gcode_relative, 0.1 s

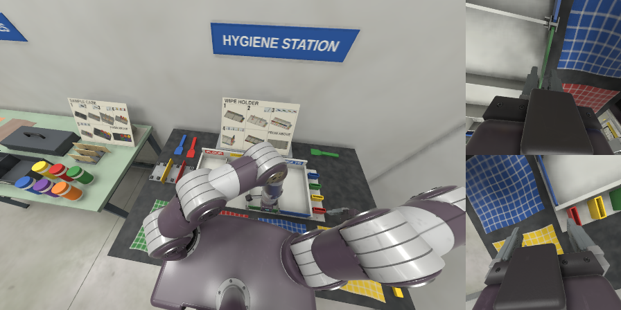R 229 -397 134, 9 42 -90, 98 -21 0, 92. L 282 -107 70, 0 0 -100, -100 -1 0, 25. Base. Camera 13 8 875, 57 9 -81, 16 -99 0

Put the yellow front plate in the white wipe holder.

T2 G91 G1 X2.0 Y14.1 Z5.8 A-0.1 B-0.1 C1.0 S24.7
